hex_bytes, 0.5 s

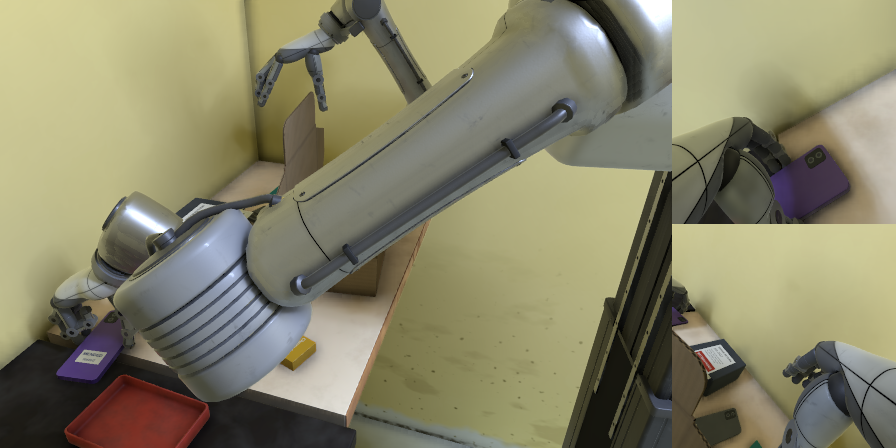R -89 303 1021, -13 99 -5, -99 -13 -2, 104, tips 9 -10 133, 25 112 135, 7 113 135, -11 113 131. L -355 528 596, -1 100 1, 99 1 -16, 62, tips 12 -10 134, 26 -88 135, 7 -88 135, -11 -47 60. Base. Camera 544, -1 50 87, 100 1 0

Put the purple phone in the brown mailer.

8008008008008008000008008008008008008008008008008008008008028027FC8008008005A27F981D7FF8007D88008007D780080081084B800800800
